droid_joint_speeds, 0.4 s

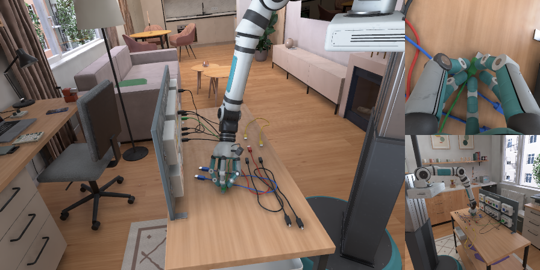R joints -40 85 80 -87 -30 136, 414 464 820, -12 55 -83, 98 -4 -17, 22, tips 0 -20 146, 19 -6 146, 12 16 146, -10 14 145, -16 -5 145. Torso joints 943. Base. Camera 108 1088 1410, 45 -75 -48, -88 -47 -9

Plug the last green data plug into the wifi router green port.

[0.00, 0.03, -0.03, -0.02, 0.00, 0.01, 0.82, 0.000, 0.000, 0.000, 0.000, 0.000, 0.000, 0.000, 0.000, 0.000, -0.001, 0.006, 0.001, -0.004, -0.002, 0.000, -0.001, 0.000, 0.000, 0.000]
